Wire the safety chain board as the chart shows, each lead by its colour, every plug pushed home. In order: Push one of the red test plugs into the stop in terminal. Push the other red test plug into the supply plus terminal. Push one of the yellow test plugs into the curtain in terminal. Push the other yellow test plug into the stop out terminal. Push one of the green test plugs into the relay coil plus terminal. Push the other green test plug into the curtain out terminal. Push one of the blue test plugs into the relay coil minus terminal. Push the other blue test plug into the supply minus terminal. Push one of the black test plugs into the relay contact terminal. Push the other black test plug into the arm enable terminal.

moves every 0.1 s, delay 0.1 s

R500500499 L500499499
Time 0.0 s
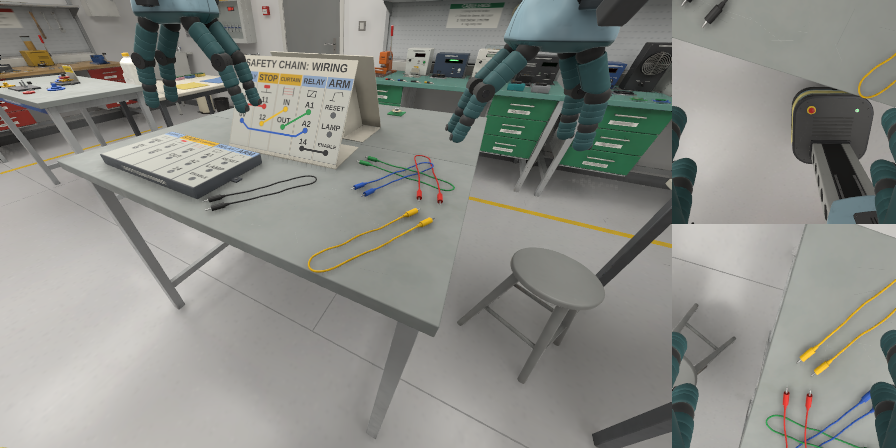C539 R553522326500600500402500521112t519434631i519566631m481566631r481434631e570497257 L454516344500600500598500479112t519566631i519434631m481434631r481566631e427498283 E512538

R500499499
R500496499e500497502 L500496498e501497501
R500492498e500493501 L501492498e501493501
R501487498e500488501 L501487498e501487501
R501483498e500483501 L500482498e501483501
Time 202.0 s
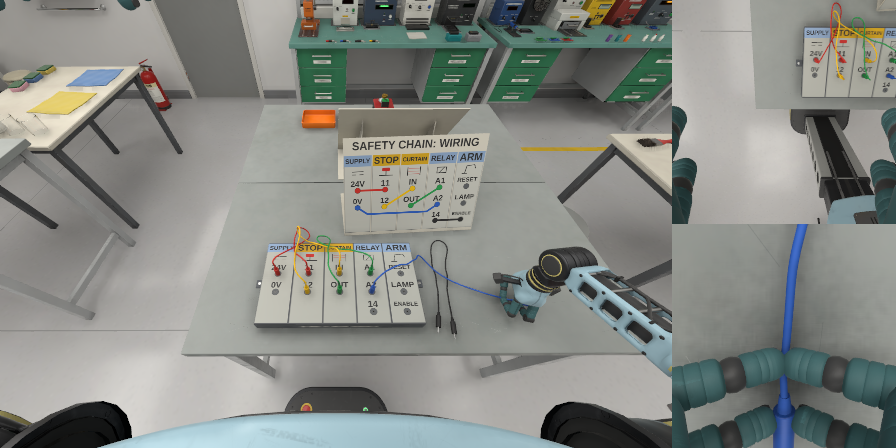C553 R617665310500600500524500597000t519494609i519507609m481511608r481488608e618581239 L432512336500600500600500499112t519566631i519434631m481434631r481566631e417493270 E500553

R491438506501503504500
R484426512502505509500
R476423519503507514500
R470424524505508519500
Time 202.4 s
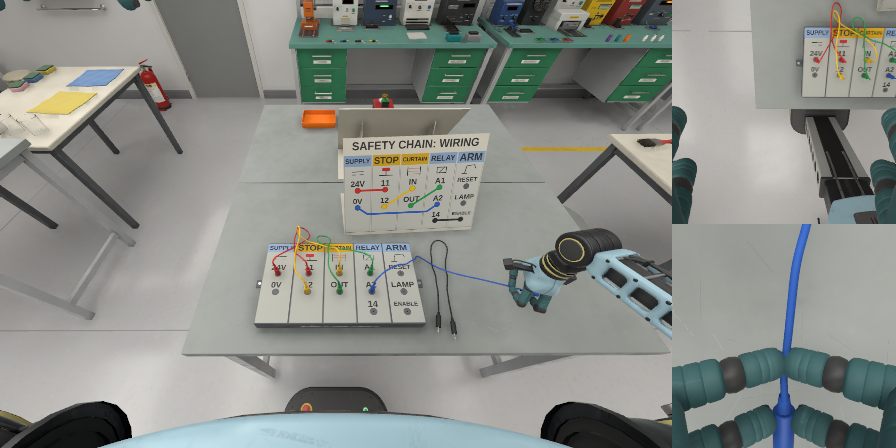C553 R615649312497600502527499596000t519494609i519507609m481511608r481488608e622572238 L432512336500600500600500499112t519566631i519434631m481434631r481566631e417493271 E500553

R466426528507509523500
R463428531509510525500
R461430532510510527500
R459432533511510527500
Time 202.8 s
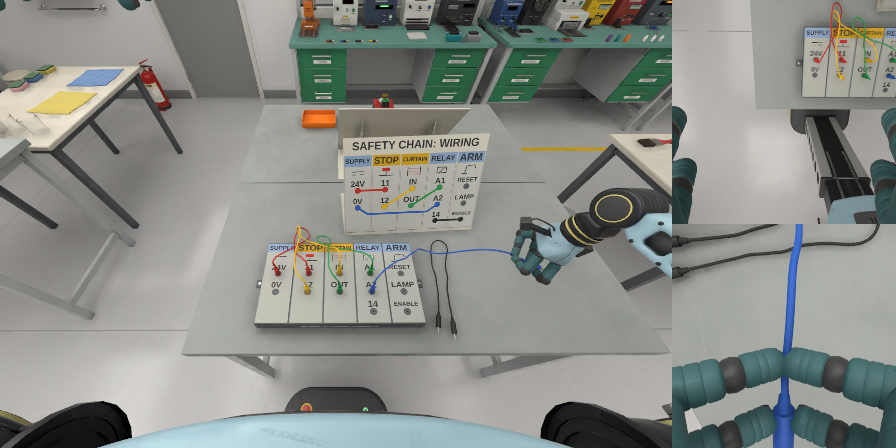C553 R604625321476597510537499593000t519494609i519507609m481511608r481488608e623568239 L432512336500600500600500499112t519566631i519434631m481434631r481566631e417493270 E500553

R459434534512510527500
R461440532512510526500
R466447528512509523500
R473458522510507518500
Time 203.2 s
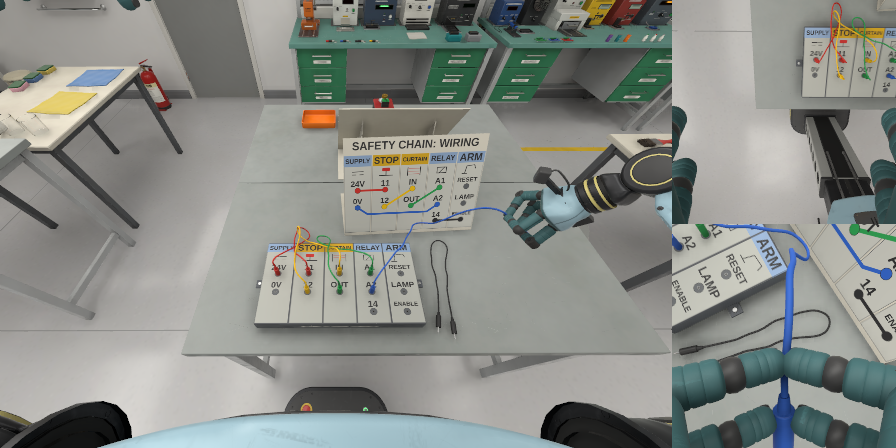C553 R591604333452584526547500588000t519494608i519507609m481511608r481488608e622571243 L432512336500600500600500499112t519566631i519434631m481434631r481566631e417493270 E500553

R480469516508505513500
R487481509505503508500
hold
hold
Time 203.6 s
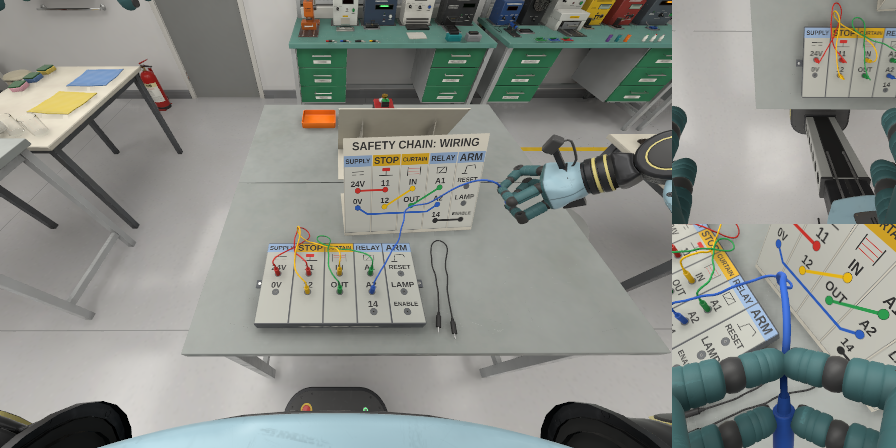C553 R584592340441572536553500585000t519494608i519507609m481511608r481488608e620575246 L432512336500600500600500499112t519566631i519434631m481434631r481566631e417493270 E500553

hold
hold
hold
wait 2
R499499498
